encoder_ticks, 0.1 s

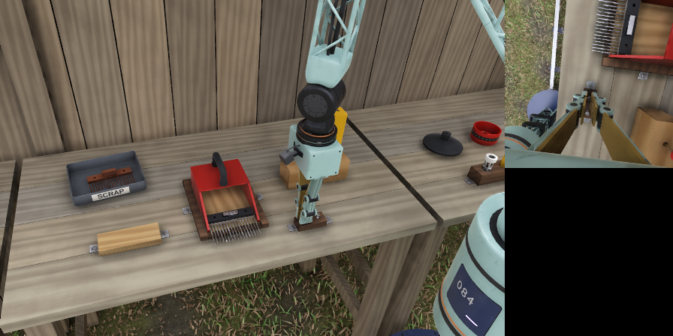R joints 41 37 140 2 4 -44, 402 -328 48, 0 0 -100, 0 -100 0, 10. Torso joints 149. Base. Camera 807 396 825, -26 -74 -61, -95 31 3
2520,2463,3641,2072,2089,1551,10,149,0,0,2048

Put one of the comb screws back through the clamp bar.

2520,2450,3640,2067,2103,1556,0,149,0,0,2048
